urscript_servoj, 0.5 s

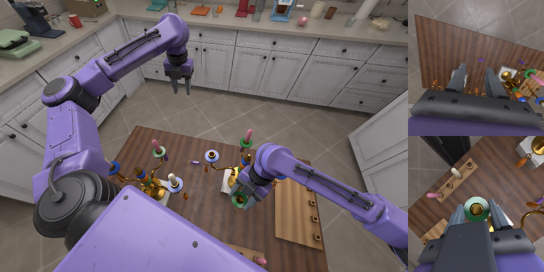R joints 70 31 94 116 -52 -104 -47, 295 -9 241, -39 14 -91, 28 96 2, 54. L joints 94 63 101 92 -40 -131 -85, 526 359 407, 0 0 -100, 32 -95 0, 42. Torso joints 823. Base. Head 29 54. Camera 114 35 809, 51 28 -81, 48 -88 0
servoj([1.2180, 0.5347, 1.6402, 2.0320, -0.9104, -1.8106, -0.8202]) # right
rq_move(108) # right
servoj([1.6368, 1.0971, 1.7552, 1.5985, -0.7065, -2.2800, -1.4803]) # left
rq_move(142) # left
set_torso([0.823])
set_base([0.000, 0.000, 0.0000])
set_head([0.4983, 0.9481])

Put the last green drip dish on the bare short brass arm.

servoj([1.1925, 0.5306, 1.6252, 2.0140, -0.9507, -1.7915, -0.8455]) # right
rq_move(135) # right
set_base([0.000, 0.000, 0.0003])
set_head([0.4966, 0.9479])
